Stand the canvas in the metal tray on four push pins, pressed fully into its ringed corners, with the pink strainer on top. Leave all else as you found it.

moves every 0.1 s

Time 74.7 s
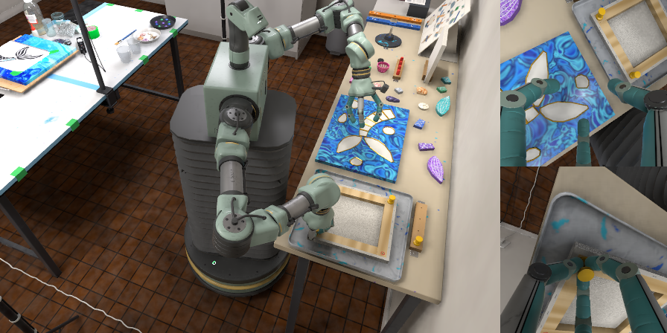C547 R552763422505599512543487589006t500491645i510505645m488506645e489699378 L599725512515588456463464415070t500543647i537478647m463478647e587674608

Rt500523485
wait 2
R499502500
R499498500t500518489i478487484m522488485
R499497501t500506497i492495496m508496496
Rt500499500i501500500m499500500
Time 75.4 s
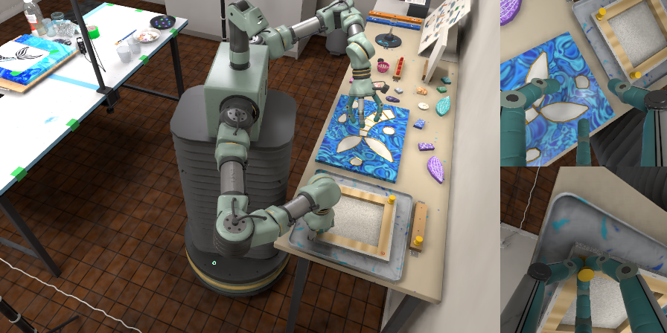C547 R552763422505599512543487589007t500491645i510506646m488506645e489699378 L600725511515589456463464415070t500543647i537478647m463478647e587674608

Rt500498500i502501500m498501500
Rt500497500i502501500m497501500
R499498501t500496500i503502500m497502500
Rt500489500i507504500m492505500
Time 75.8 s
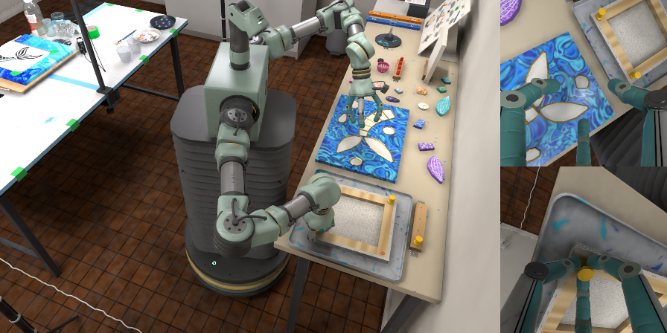C547 R551763422505599512543487589013t500487646i513507646m485508645e489698378 L599725511515589456463464415070t500543647i537478647m463478647e586674608

Ri507504500
Rt500493501m496503501
Rm500501501
R499496501m501500501
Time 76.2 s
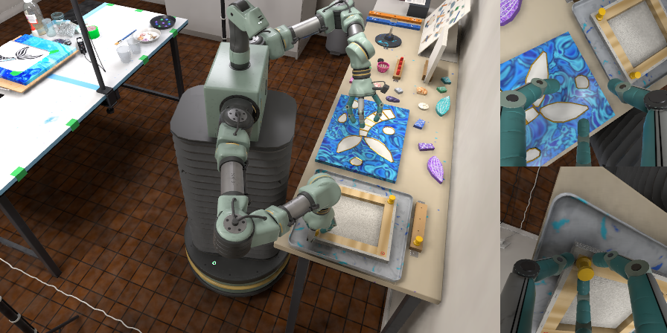C547 R551763422505599512543487589030t500477647i519511646m479512646e489698378 L599725511515589456463464415070t500543647i537478647m463478647e587674608

R502481501
R508465500500501500500
R526463498500503499500
R544471497500506499500e541494503 Le501502499
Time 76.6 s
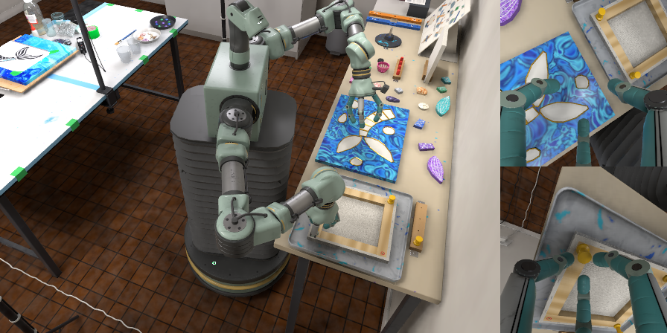C547 R555754421505599512544487589029t500477647i520511646m480512647e491697378 L599725511515589456463464415070t500543647i537478647m463478647e587674608

R559484496500511499500e552496506
R566492494501514500500e556497509
R567497494501517499500
R567498494501517499500
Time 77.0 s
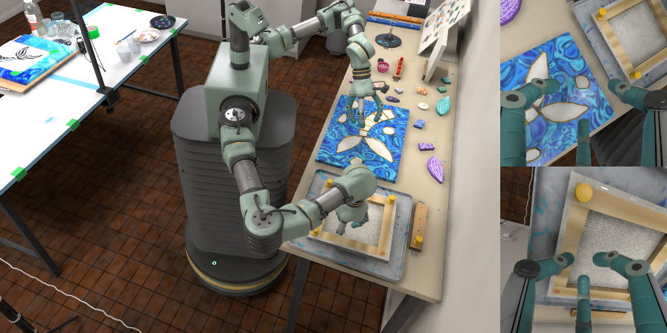C547 R576751419507599512557486581029t500477647i520511646m480512647e509696380 L600725511515589456463464414070t500543647i537478647m463478647e587674608

R567498494500518498500
R567498494500518498500
R568499494500518498500
R568499494500517498500
